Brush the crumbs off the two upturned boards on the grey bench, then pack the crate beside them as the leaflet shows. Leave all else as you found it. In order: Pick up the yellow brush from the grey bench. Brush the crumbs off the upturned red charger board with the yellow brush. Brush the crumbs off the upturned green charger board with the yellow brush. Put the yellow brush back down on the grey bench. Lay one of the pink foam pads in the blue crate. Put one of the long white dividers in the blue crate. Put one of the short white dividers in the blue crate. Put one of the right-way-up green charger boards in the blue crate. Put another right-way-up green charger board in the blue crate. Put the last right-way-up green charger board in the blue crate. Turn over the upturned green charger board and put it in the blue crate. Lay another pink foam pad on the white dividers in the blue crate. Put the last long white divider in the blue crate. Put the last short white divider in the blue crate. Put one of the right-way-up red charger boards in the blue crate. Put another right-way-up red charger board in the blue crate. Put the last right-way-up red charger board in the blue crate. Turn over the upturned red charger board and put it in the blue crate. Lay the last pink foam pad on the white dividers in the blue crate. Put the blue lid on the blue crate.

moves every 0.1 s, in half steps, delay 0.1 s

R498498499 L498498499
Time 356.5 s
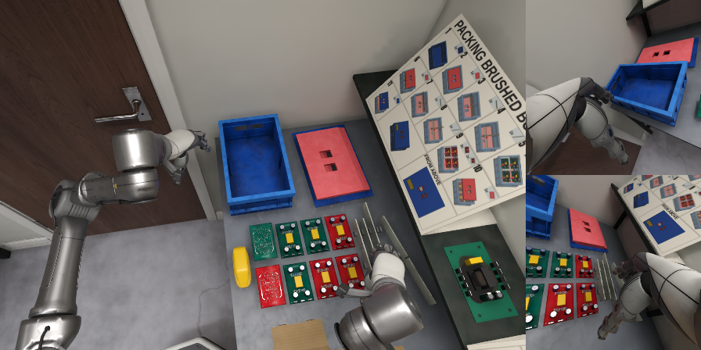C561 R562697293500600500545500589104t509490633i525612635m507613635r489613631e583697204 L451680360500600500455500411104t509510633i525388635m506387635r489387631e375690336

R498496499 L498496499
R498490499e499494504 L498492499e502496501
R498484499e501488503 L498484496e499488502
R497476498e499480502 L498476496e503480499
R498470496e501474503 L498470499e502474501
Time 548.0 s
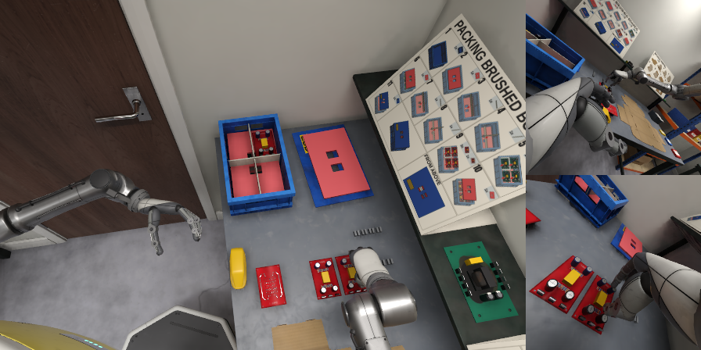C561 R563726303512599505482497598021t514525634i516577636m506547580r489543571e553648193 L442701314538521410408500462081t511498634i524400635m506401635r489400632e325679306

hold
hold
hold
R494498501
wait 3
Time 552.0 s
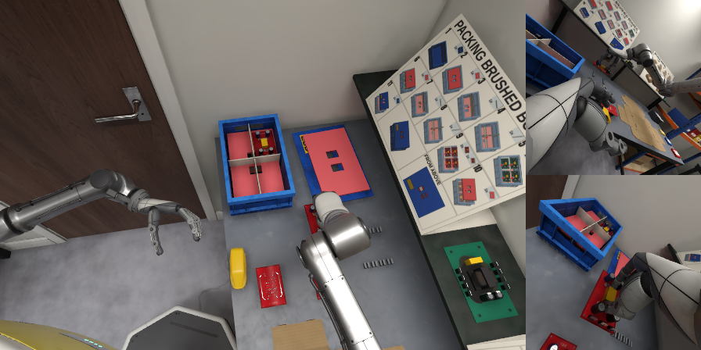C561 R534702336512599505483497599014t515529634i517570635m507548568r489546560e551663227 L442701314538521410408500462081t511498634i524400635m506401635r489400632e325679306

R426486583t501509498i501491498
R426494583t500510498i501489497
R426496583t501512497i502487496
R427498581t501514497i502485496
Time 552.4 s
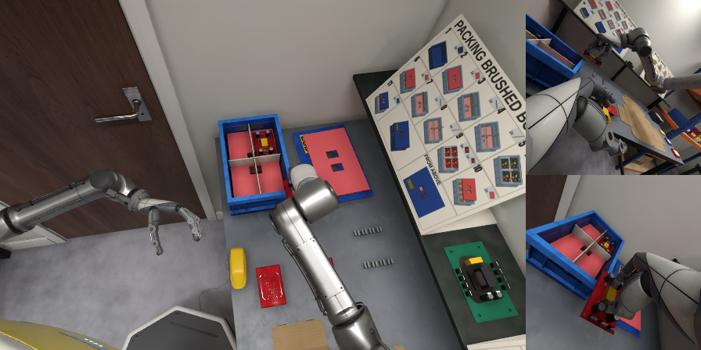C561 R519699354512599505483498599014t515529634i516571635m507548567r489546560e544669248 L442701314538521410408500462081t511498634i524400635m506401635r489400632e324679306

R429498578t501516495i502484495
R439502565t501517495
R454508547t501517495
R473510525t501517495
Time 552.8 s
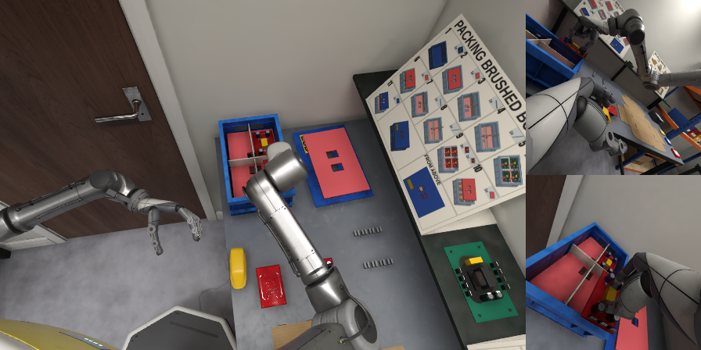C561 R506700369512599504483498599014t515530634i516570635m507548567r489546560e536671262 L442701314538520410408500462081t511498634i524400635m506401635r489400632e324679306

R489504509t501516495
R497500501t500514496i502486496
Rt500508498i501491498
Rt500507499i501493499
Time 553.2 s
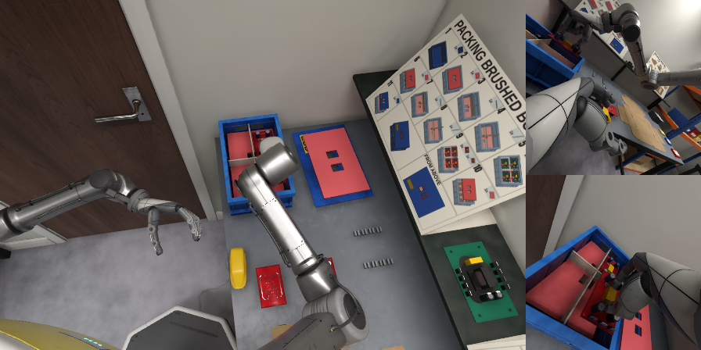C561 R503701372512599505483497599014t515529634i516570635m507548567r489546560e533672265 L442701314538521410408500462081t511498634i524400635m506401635r489400632e324679306

Rt500507499m500500501
Rt500508498i501493498r500500501
R501504498500502500500t500508498
R502512497499504502500t500508498
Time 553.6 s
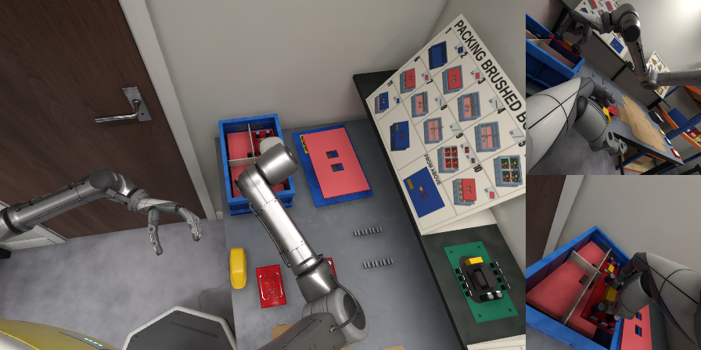C561 R503702372512599505483497599014t515529634i516571636m507548568r489546560e533672265 L442701314538520410408500462081t511498634i524400635m506401635r489400632e324679306

R501528496499506502500t500507498
R499546497t499507498
R498558499t499507498
R498558499t500508498i502492498
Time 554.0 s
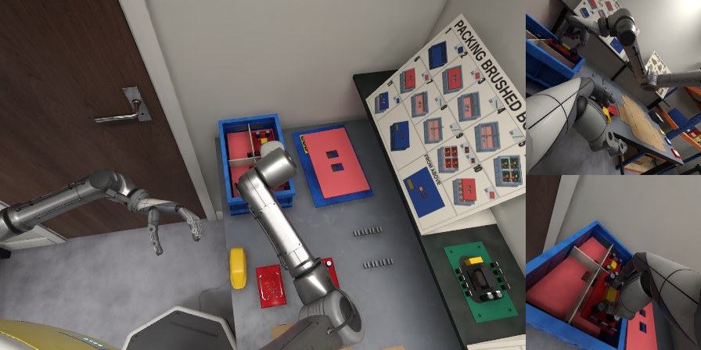C561 R503708372511599504486498599015t515529634i516571635m507548568r489546561e531674264 L442701314538521410408500462081t511498634i524400635m506401635r489400632e324679306

R499544497t500504499i501496499
R499524497t500501500i499500500
R499508497t500499500i499501500
hold
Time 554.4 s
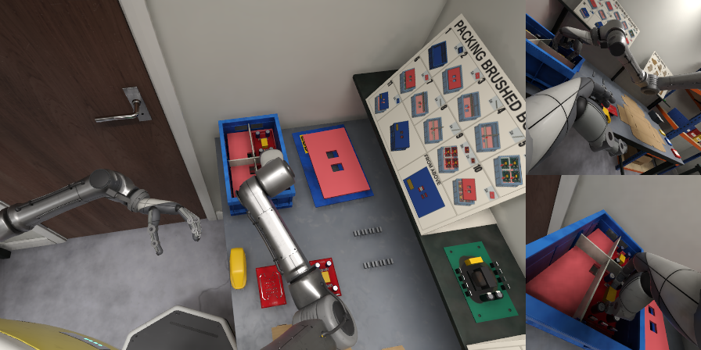C561 R503718372511599504486498599016t515528634i516572635m507548568r489546561e528677262 L442701314538521410408500462081t511498634i524400635m506401635r489400632e324679306

Rt500499500i500501500
hold
Rt500499500
R501486498t499497500i500502500
R501460498
R503430495i500502500
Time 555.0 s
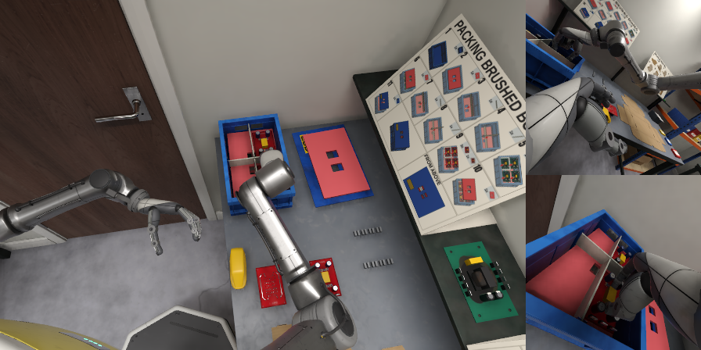C561 R503716372511599504486498599019t515526634i516574635m507548568r489546561e529676262 L442701314538520410408500462081t511498634i524400635m506401635r489400632e324679306

R506410487501498503500t500500501i500502500m500499506r500498505
R517420463499498504500r500497507
R537454431m500500506r500497507
R550484408498500503500m500501504r500499505
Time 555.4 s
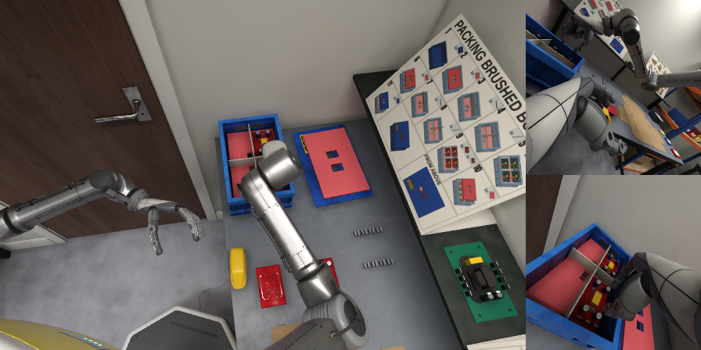C561 R506700367510599505486497599020t514525635i516576636m507547573r489544567e537672258 L441701314538520410408500462081t511498634i524400635m506401635r489400632e324679306

R554496401498498503500m500501504r500500503
R554504401498498503500m500500502r500500502
R551514402m500500502
R550526404498500503500m500500502r500500501
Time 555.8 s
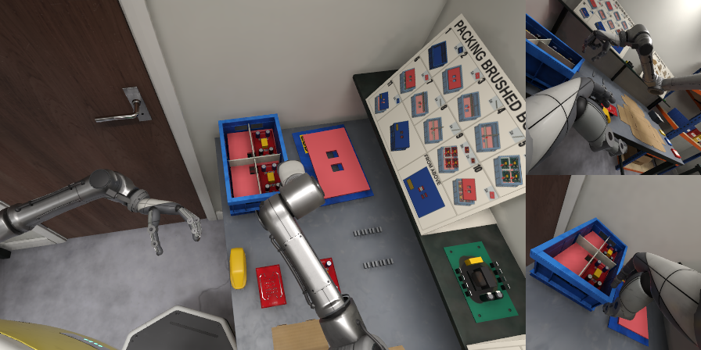C561 R517700347508600504485497599021t514526635i516577636m507548577r489543570e545670236 L442701314538521410408500462081t511498634i524400635m506401635r489400632e324679306

R550536408
R547544411499498504500m500500502
R546548413
R546550413m500499501
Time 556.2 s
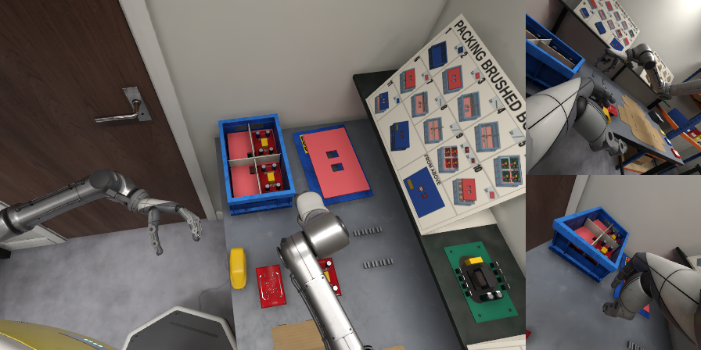C561 R527708328505600504484497599020t514526635i516577636m507548579r489543571e548665213 L442701314538521410408500462081t511498634i524400635m506401635r489400632e324679306

R545552415499500502500
R545552415
R545550415499500502500
R538544425499500502500
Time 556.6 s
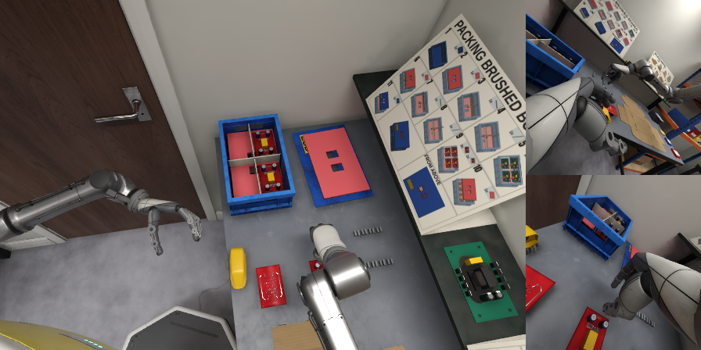C561 R537719310504600504484497599020t514526635i516577636m507547580r489543571e548658195 L442701314538521410408500461081t511498634i524400635m506401635r489400632e325679306

R529532442
R517520463499500502500
R508510481
hold
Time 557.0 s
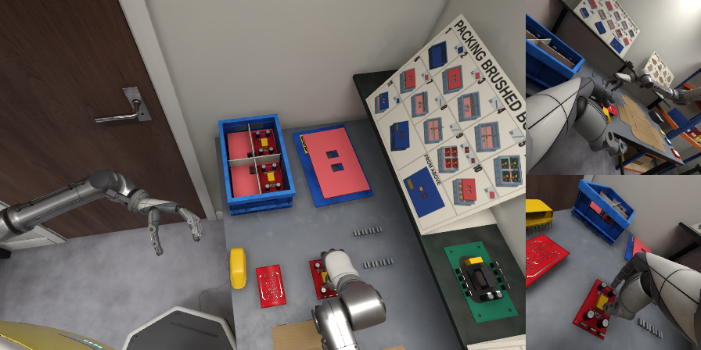C561 R542726300502600504484497599020t514526635i516577636m507547580r489543571e548654188 L442701314538521410408500462081t511498634i524400635m506401635r489400632e325679306

hold
hold
hold
R498512499
R500526500
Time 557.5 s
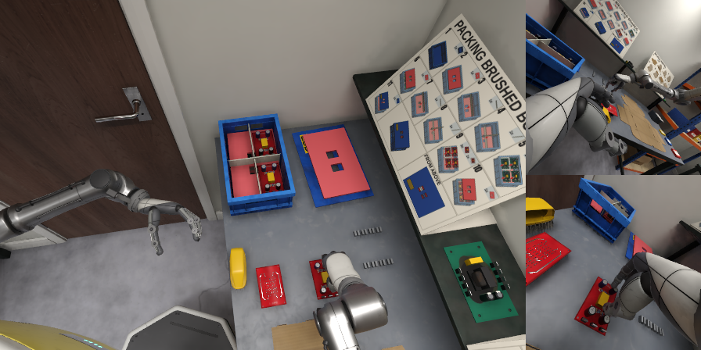C561 R543726299502600503484497599020t514526635i516577636m507547580r489543571e547654189 L442701314538521410408500462081t511498634i524400635m506401635r489400632e325679306

R498530499
R496528499t500504500i500498500
R497522498t501507500i500494500
R498516499
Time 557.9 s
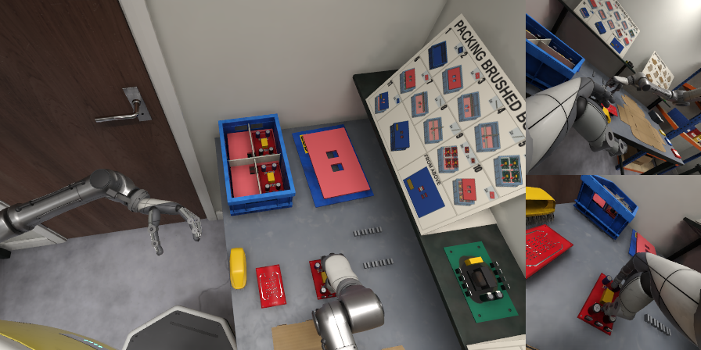C561 R543733299502600503484497599018t515527635i516576636m507547580r489543571e546657190 L442701314538521410408500462081t511498634i524400635m506401635r489400632e325679306

Rt500501500i500494500
Rt501505499i501495499
Rt501512497i502489497m500500498r500500498
Rt502518495i503484495m500500496r500500497
R497498498t502519494i502483495r500500497
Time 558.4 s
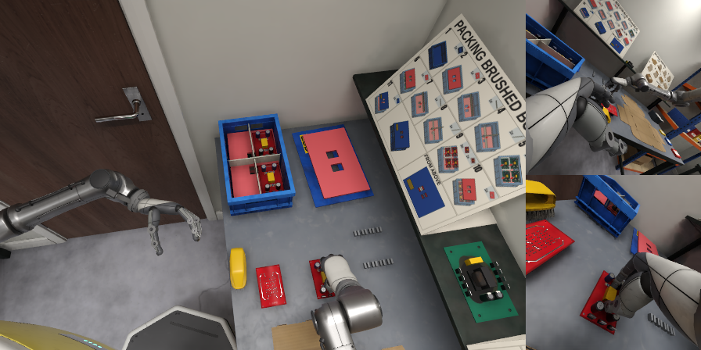C561 R543734299502600503484497599013t515530635i517572636m507547579r489543570e545658190 L442701314538521410408500462081t511498634i524400635m506401635r489400632e325679306

R497486498t502519494i502483495m500500497r500500497
R498472499t502519495m500500497r500500497
R497454501t502518495m500500497r500500497
R492442504t502518495m500500497r500500497
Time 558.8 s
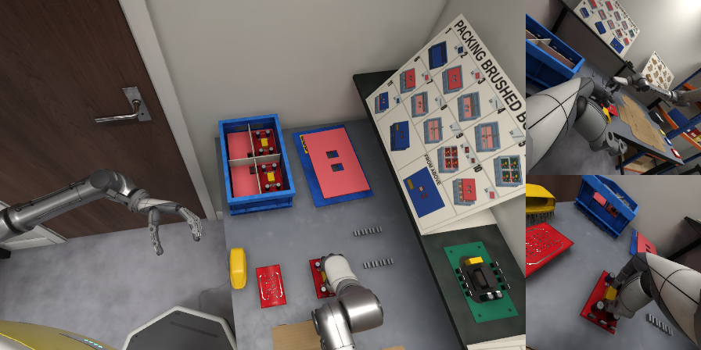C561 R543731299502600503484497599012t515531634i516571635m507547574r489543566e547655189 L442701314538521410408500462081t511498634i524400635m506401635r489400632e325679306

R473438525t502518495m500500497r500501497
R452442550t502518495m500500497r500501497
R438444567t502519495m500500497r500501497
R434444574t502519495m500501497r500501498
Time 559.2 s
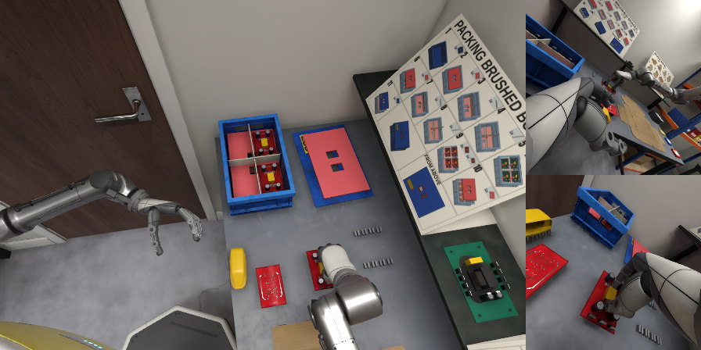C561 R538720305502600503484497599012t515531634i516571635m507547571r489544563e548656193 L442701314538521410408500462081t511498634i524400635m506401635r489400632e325679306

R433442575t502518495
R432442573t502518495m500501499r500502499e492542588
R432444573t502518495m500501499e488540593
R429448573t502519495
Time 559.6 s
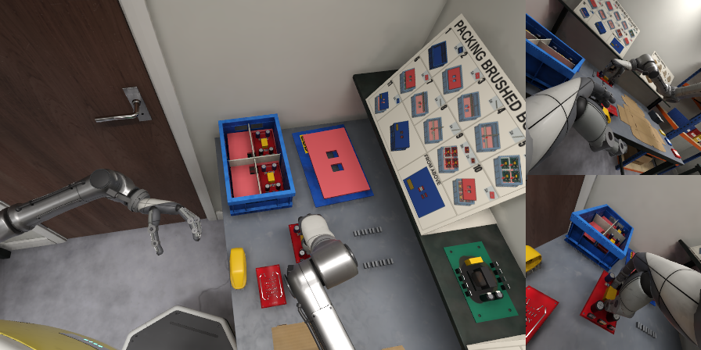C561 R523707323502600503484497599013t515531635i516571635m507548568r489546561e547666214 L442701314538521410408500462081t511498634i524400635m506401635r489400632e325679306

R429458578t502519495
R427468581t502518495
R424480581t502518495
R424490581t502518494
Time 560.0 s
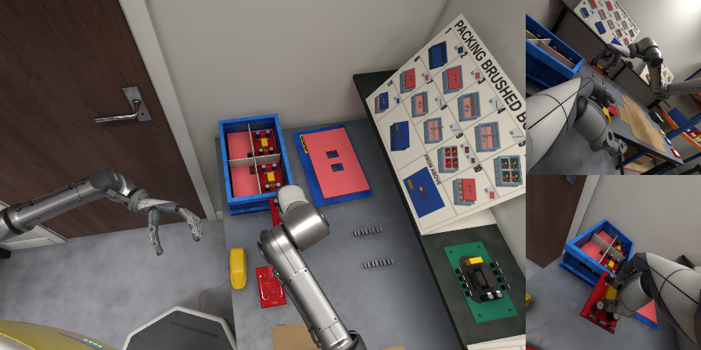C561 R508700340502600503484497599013t515531635i516572635m507549567r489547560e542673237 L442701314538521410408500462081t511498634i524400635m506401635r489400632e325679306

R424496581t502519494
R424498581t502518494
R425498580t502518495
R431500574t502518495i503482495
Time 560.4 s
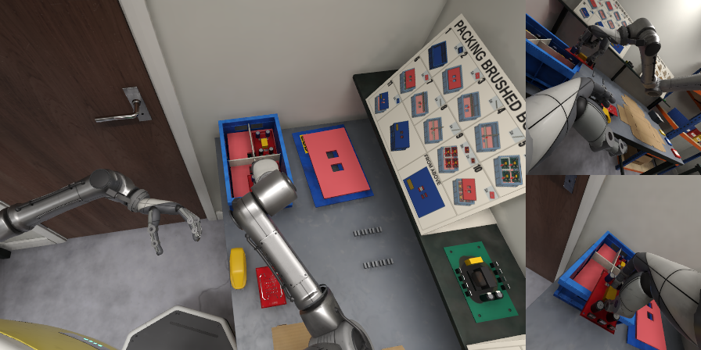C561 R494700355502600503484498599013t515531634i516572635m507549567r489547560e534676253 L442701314538520410408500462081t511498634i524400635m506401635r489400632e325679306

R448506556t502518495
R465510534t501518495
R483508515t501518495
R494504506t502518495
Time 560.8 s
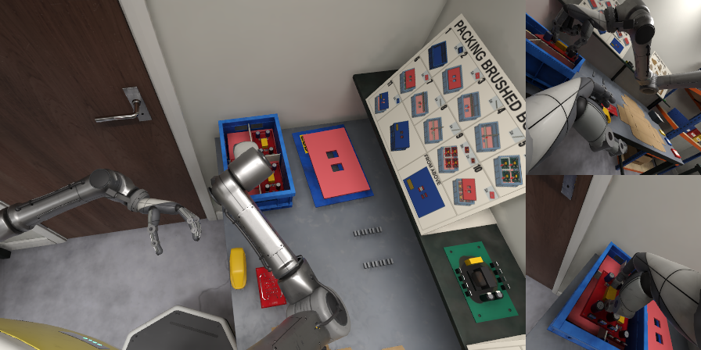C561 R482701368502600503484498599013t515531634i517572636m507549567r489547560e524677267 L441701314538520410408500462081t511498634i524400635m506401635r489400632e324679306

R500500500t502518495
Rt502518495
Rt502518495
Rt502518495
R499500497t502518495
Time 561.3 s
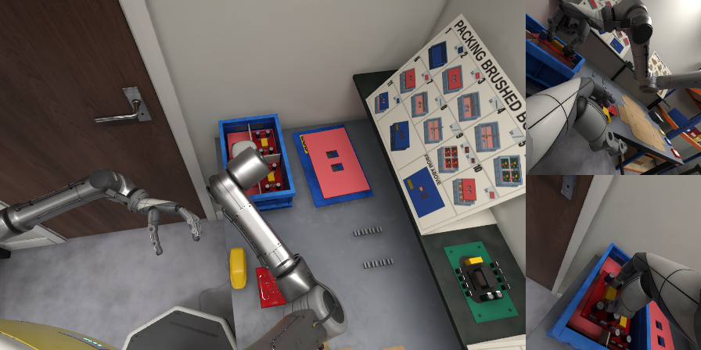C561 R482702369502600503484497599013t515531634i517572636m507549567r489547560e524677267 L441701314538520410408500462081t511498634i524400635m506401635r489400632e324679306

R502506497500502500500t502518495
R503516495t502518495
R503536495500502500500t502518495
R501554496t502518495
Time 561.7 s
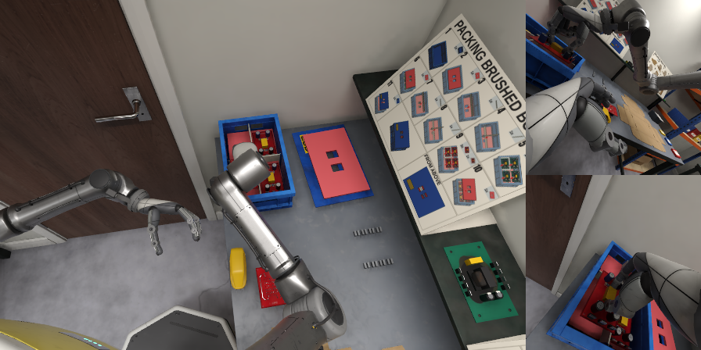C561 R483706369502600503485497599013t515531634i517572636m507549567r489547560e523679266 L442701314538520410408500462081t511498634i524400635m506401635r489400632e324679306

R499560497t502518495
R499552497t501514496i501487496
R499534497t500505499i500495499
R499516497t500499500i500501500
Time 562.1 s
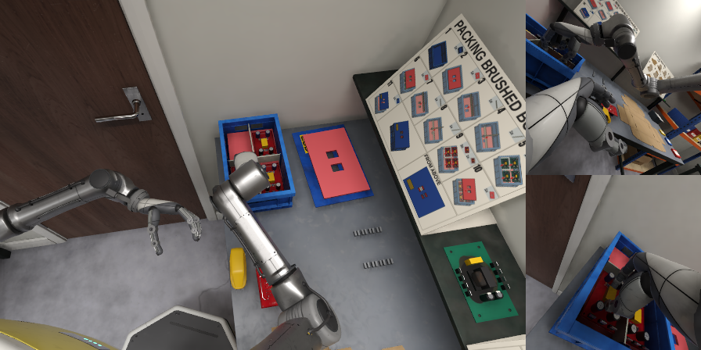C561 R483717368502600503485498599013t515531634i516572636m507549567r489547560e521681263 L442701314538520410408500462081t511498634i524400635m506401635r489400632e324679306

R499504497
Rt500499500i501501500
hold
Rt500498500i501502500
R500494500t499497500i500502500 L502500497502500501500
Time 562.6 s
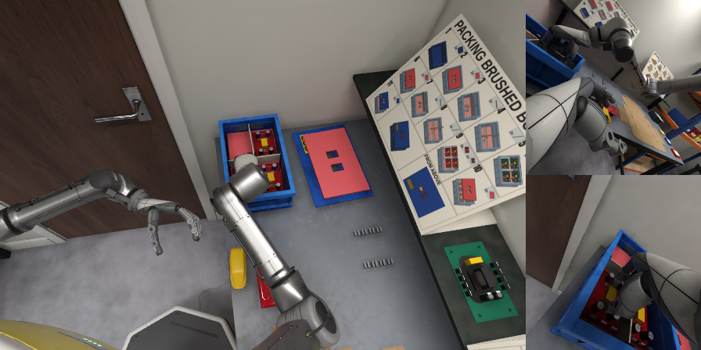C561 R483717368502600503485497599016t515529634i517574636m507549567r489547560e521682262 L442701314538520410408500462081t511498634i524400635m506401635r489400632e324679306

R500474500 L517502492511502502500
R501446498 L536504486519502503500
R502418497502500501500i500499500m500499505r500498505 L555506479529504507500
R503402495503498502500t500499500i499500500m500499506 L567508472535504509500
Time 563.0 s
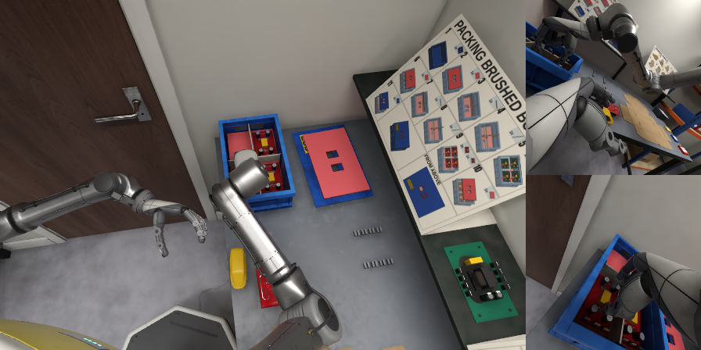C561 R483708368502600504485497599020t515526635i517576636m507548568r489546561e523680264 L448703312535533412407502463081t511498634i524400635m506401635r489400632e328679309

R509392494507496504500m500500506r500499506 L572506471539504509500
R514392493512492508500m499500507r500499506 L572508471539504509500
R521392490518488509500m499500503r500499505 L572508471539504509500
R525394488523484513500m500500502r500499504 L573508470540502508500
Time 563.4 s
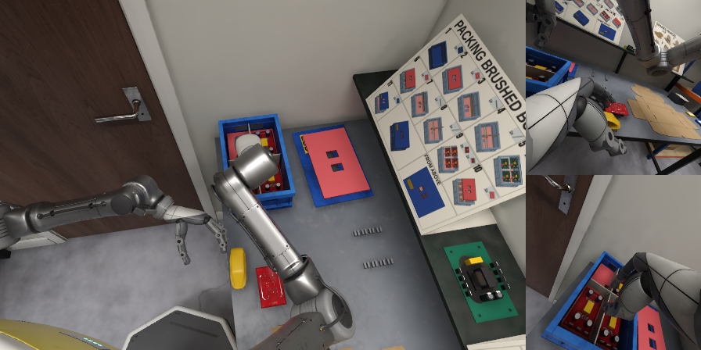C561 R485688368498599510481489598020t514526634i516576636m507548576r489544568e528676266 L461706307530554421406505467081t511498634i524400635m506401635r489400632e336679313

R528394487526482515500m500500502 L573510470540502508500
R531396487526482515500 L572512468539502509500
R531396487526484515500 L572512468539504509500
R529398488526484515500m500500502 L570514470539504509500
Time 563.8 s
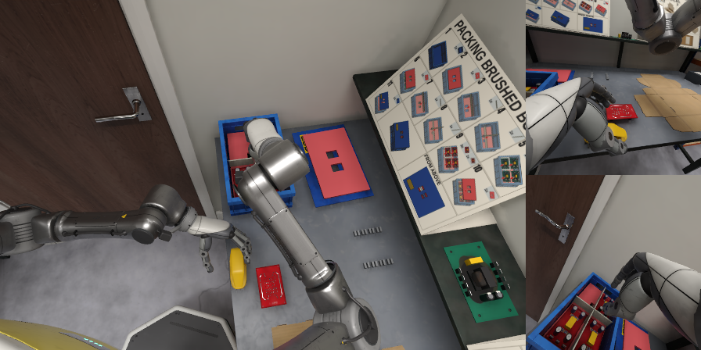C561 R491664366485594530471467590020t514526634i516576636m507547578r489544571e540668260 L478710301523578442404507472081t511498634i524400635m506401635r489400632e355682313

R527398489529482514500 L570514470540504508500
R527398489529482514500 L570516470539502507500
R527396489528482516500m500500501 L570516467538504508500
R527396489526482515500 L567520468539504509500
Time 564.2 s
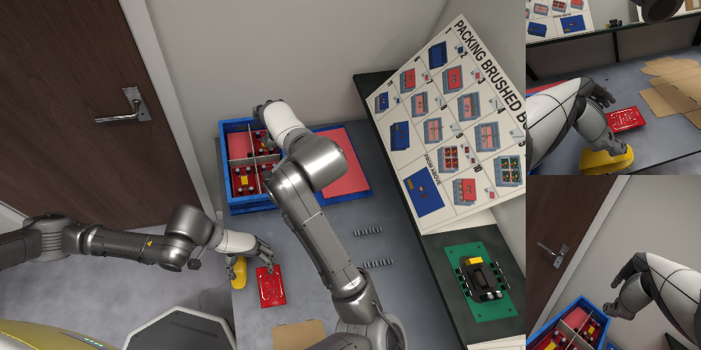C561 R496645365473586543465449579020t514526634i516576636m507547580r489544571e546663256 L491713297517591462403509477081t511498634i524400635m506401635r489400632e369684311

R527398489526482515500 L557528473539504509500
R528398490526484515500 L544536477538504508500
R527398492528484516500e519472496 L524538485532502507500
R523404491526484515500e512478503 L506534492524502504500e521498494
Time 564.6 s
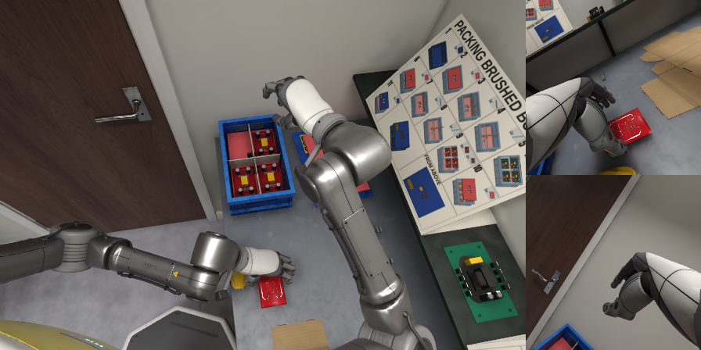C561 R503620363457571556462430560020t514526635i516576636m507547580r489544571e555653252 L503721292510599489402508483081t511498634i524400635m506401635r489400632e386684304

R517422492519486511500e507484507 L497524498513500502500e507492512
R513444494514490507500 L496510499e505490518
R507468497
R499486497503498502500
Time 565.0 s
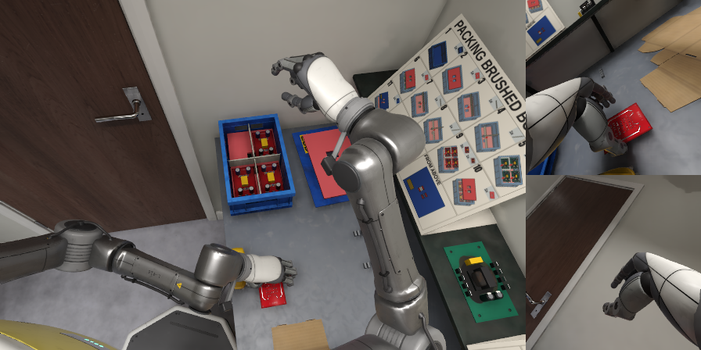C561 R506608362449562560462422549020t514526634i516576636m507547580r489544571e556651253 L503724292509599495402508483081t511498634i524400635m506401635r489400632e387683306

hold
hold
hold
hold
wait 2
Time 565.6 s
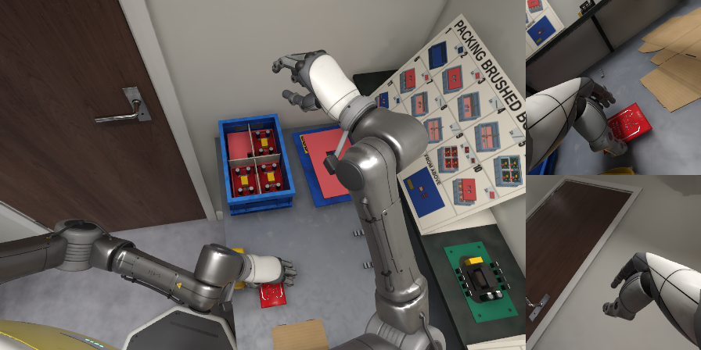C561 R506607362448561560463421549020t514526635i516576636m507547580r489544571e556651254 L503724292509599495402508483081t511498634i524400635m506401635r489400632e387683306

L496498499
hold
hold
hold
L497512501502500501500
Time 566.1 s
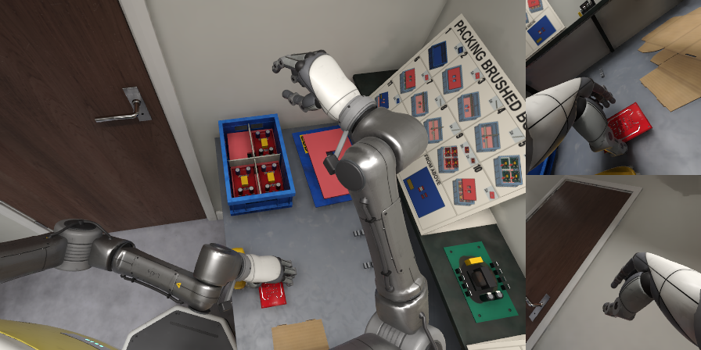C561 R506607362448561560463421549020t514526635i516576636m507547580r489544571e556651254 L503724293509599495402508483081t511498634i524400635m506401635r489400632e387683306

L496524499
L496528499
L498526499t500498500i500501500m500502500r500501500
L498520499t501495500i500505500m500505500r500505500
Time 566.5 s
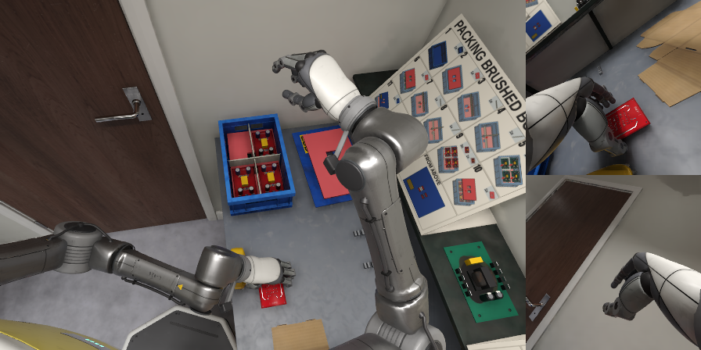C561 R506607362448561560463421549020t514526635i516576636m507547580r489544571e556651254 L502730293508600495402507483080t511497634i524400635m506401635r489400632e386684305

L498514499t501492500i500508500m500509500r500508500
Lt502490500i500511500m500510500r500510500
L497502498t502489500i500511500m500511500r500511500
Lt500498500i500499500m500499500r500504500
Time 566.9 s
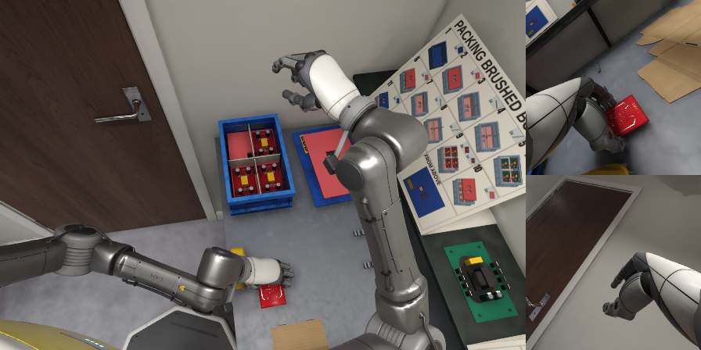C561 R506607362448561560463421549020t514526634i516576636m507547580r489544571e556651254 L503732293508600495402507483066t512491634i525409636m506409635r489409632e386684304

Lt500494500i500499500m500499500r500500499
Lt500492500i500499500
L498498499t501490500i500504500m500502500
L498494499t500492500m500503500r500501500
L498476499t500493500
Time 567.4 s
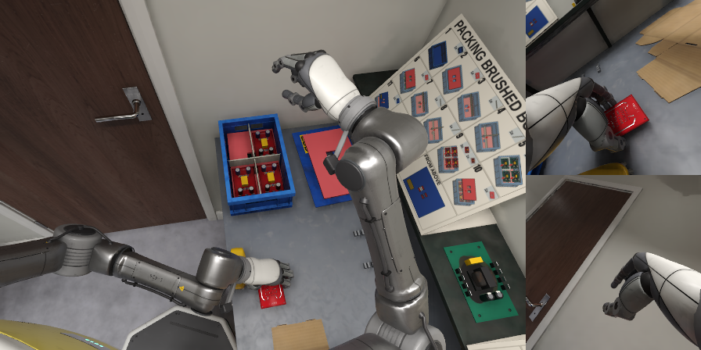C561 R506607362448561560463421549020t514526635i516576636m507547580r489544571e556651254 L502732293508600495402507483066t512490634i525408636m506408635r489408631e386684304

L500454500498498499500t500493500
L507428507495498497500t500493500
L518410519492498494500t500493500e522470539
L537408534486498493500e533456548
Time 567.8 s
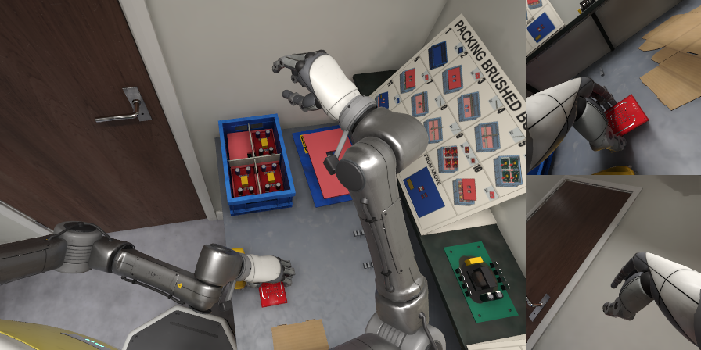C561 R506607362448561560463421549020t514526635i516576636m507547580r489544571e556651254 L504721294510599493402508482066t512490634i525408636m506408636r489408631e388681308

L551414546478498490500t500493500e540438566
L558416553475496488500t500493500e541432568
L559416556475496488500t500493500e538424569
L559414556473496487500t500493500e539424560
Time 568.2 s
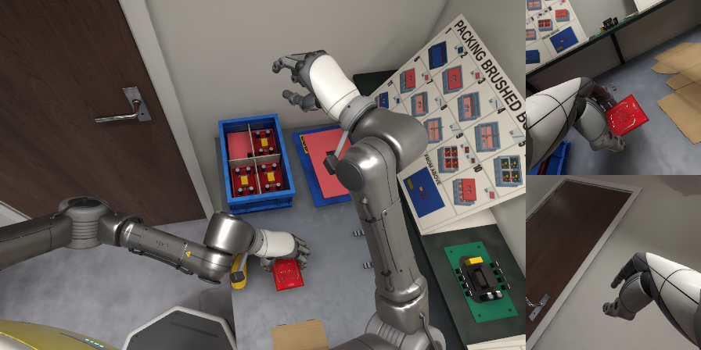C561 R506607362448561560463421549020t514526635i516576636m507547580r489544571e556651254 L515703303517596478403512478066t512490634i525408636m506408636r489408631e396668322

L557414555473494487500t500493500e536418558
R495498497 L549414557471494486500t500493500e528426548
L540414563470494484500t500492500e520440535
L522420565466494482500t500492500e504460527
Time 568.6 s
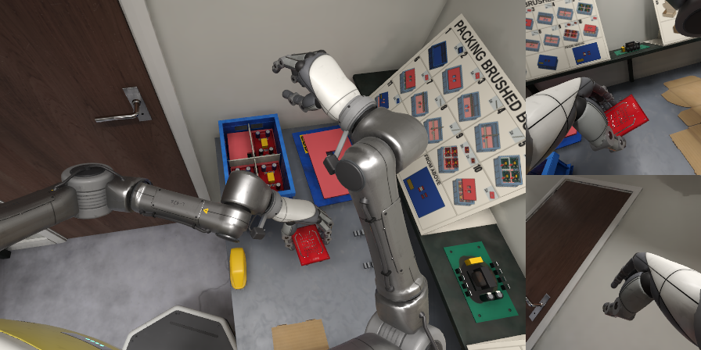C561 R506607362448561560463421549020t514526635i516576636m507547580r489544571e556651254 L526688313524589462405515473066t512490634i525408636m506408636r489408631e401656330

L504428563465492481500t500493500e492474523
L484438559465492481500t500493500
L471446555466492482500t500493500
L461454551466494482500t500493500
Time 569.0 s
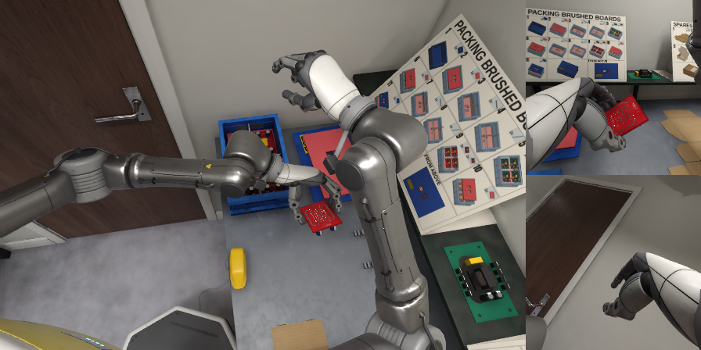C561 R506607362448561560463421549020t514526635i516576636m507547580r489544571e556651254 L529671327538571441409518463066t512490634i525408636m506408636r489408631e397650336

L459456550463494483500t500493499
L461458548463494483500t500493499
L462458547465494484500t500493500
L461460544465496484500t499493500
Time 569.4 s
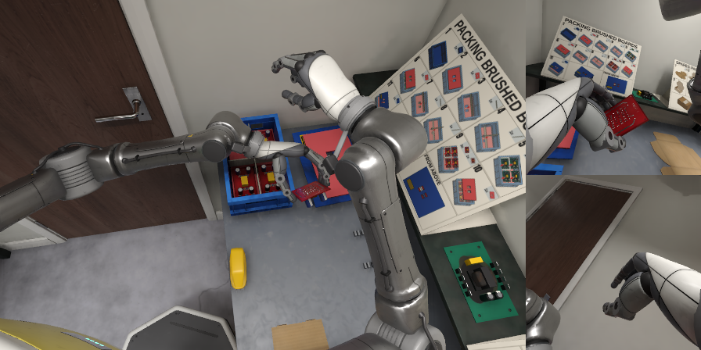C561 R506607362448561560463421549020t514526635i516576636m507547580r489544571e556651254 L521661337549548427413519454066t512490634i525408636m506408636r489408631e389653337

L461460544463496483500t499493500
L463460545463494483500t499493500
L463460545463494483500t499493500
L464460543465494484500t499493500
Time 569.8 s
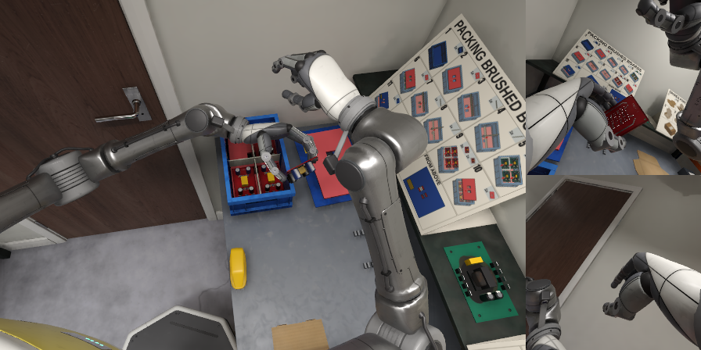C561 R506607362448561560463421549020t514526635i516576636m507547580r489544571e556651254 L514652347556522420417516446066t512490634i525408636m506408636r489408631e385658335

L463462540465494484500t499492500
L463460540465494481500t499492500r500501501
L462460542463494483500t499493500
L462460542463496483500t499493500
